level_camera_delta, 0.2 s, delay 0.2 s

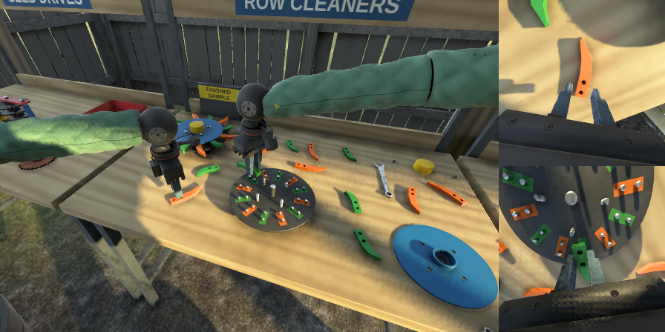R 13 433 525, 0 100 0, -74 0 -68, 19. L -211 469 470, 0 100 0, 50 0 -87, 32. Base. Camera 515, 0 63 78, 100 0 0

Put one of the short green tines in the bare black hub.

R495509500500502501481 L501500500 B500500500
